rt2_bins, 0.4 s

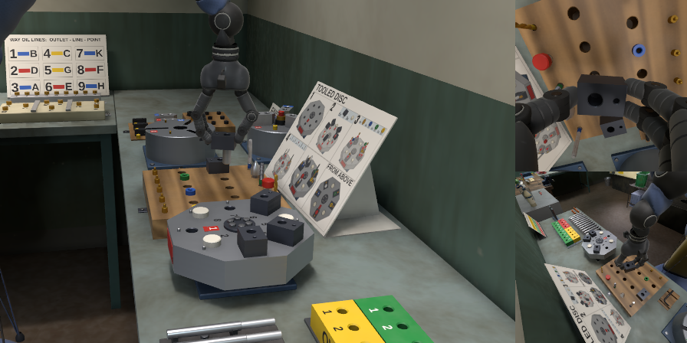R 590 -525 983, 0 1 -100, -72 70 1, 47, tips 0 -35 176, 15 35 178, -15 35 178. Camera -167 -1609 1356, 59 74 -33, 79 -61 3

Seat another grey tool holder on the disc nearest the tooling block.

0 89 66 137 127 128 28 201 128 128 128 128 128 128 128 128 128
